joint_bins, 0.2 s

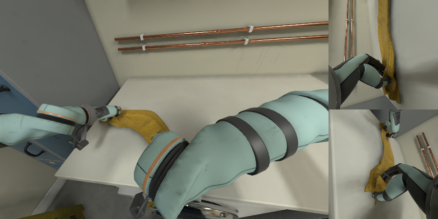R joints 118 29 -72 126 99 -116 115, 399 78 15, 19 -18 -97, 76 65 2, 44, tips 13 12 104, 17 69 105, 3 69 105. L joints 134 115 -120 141 56 -53 34, 508 340 16, 48 44 -76, -73 68 -7, 14, tips 13 -25 104, 17 -52 105, 3 -52 105. Torso joints 104. Base. Head 15 24. Camera 253 25 329, 70 23 -67, 24 -97 -8

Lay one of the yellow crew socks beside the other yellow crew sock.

128 128 128 128 128 128 128 120 128 126 128 128 129 128 128 128 128 128 128 128 128 128 128 128 45 128 128 128 128 128 128 128 128 128 128 128 128 128 128 128
